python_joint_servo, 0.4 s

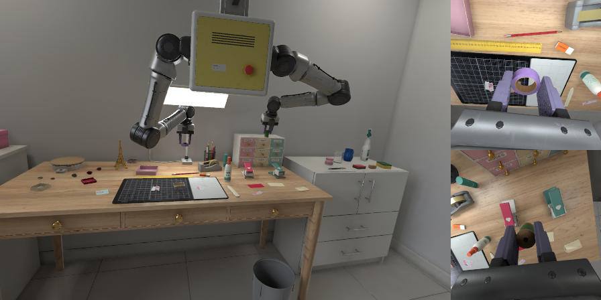R joints 38 72 -72 137 35 -70 70, 358 -307 1056, 38 0 -92, 1 -100 0, 27. L joints 1 19 -25 122 18 -113 34, 336 178 967, 0 1 -100, 1 -100 -1, 40. Torso joints 542. Base. Camera -959 120 1221, 97 -13 -22, -12 -99 7
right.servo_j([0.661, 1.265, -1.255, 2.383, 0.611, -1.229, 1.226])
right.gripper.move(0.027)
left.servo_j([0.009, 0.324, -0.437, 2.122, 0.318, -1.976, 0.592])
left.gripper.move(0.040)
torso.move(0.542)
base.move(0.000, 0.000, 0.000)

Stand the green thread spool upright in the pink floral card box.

right.servo_j([0.663, 1.265, -1.253, 2.381, 0.612, -1.229, 1.224])
right.gripper.move(0.022)
left.servo_j([0.013, 0.323, -0.437, 2.120, 0.318, -1.977, 0.592])
left.gripper.move(0.036)
base.move(-0.016, 0.129, 0.107)
